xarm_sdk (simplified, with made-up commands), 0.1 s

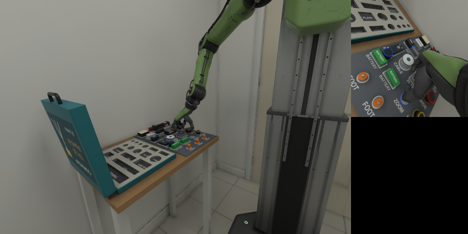R 103 -488 846, -10 12 -99, 36 -92 -15, 25, tips 16 19 107, 17 74 108, 7 44 74, -10 40 66. Base. Camera 756 -21 1159, -75 -60 -27, -61 79 -6
arm.set_servo_cartesian([103.5, -488.5, 845.8, -171.4, 2.8, 21.5])
arm.set_gripper_position(218)
arm.move_thumb(16.1, 19.5, 106.7)
arm.move_index(16.5, 74.3, 108.0)
arm.move_middle(6.5, 43.8, 74.1)
arm.move_ring(-9.9, 39.8, 65.7)
base.move(0.0, 0.0, 0.0)

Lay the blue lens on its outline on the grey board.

arm.set_servo_cartesian([111.5, -492.9, 846.6, -169.8, 1.9, 31.0])
arm.move_thumb(16.5, 18.9, 107.0)
arm.move_index(16.5, 74.4, 107.9)
arm.move_middle(6.5, 43.8, 74.2)
arm.move_ring(-9.9, 39.8, 65.8)
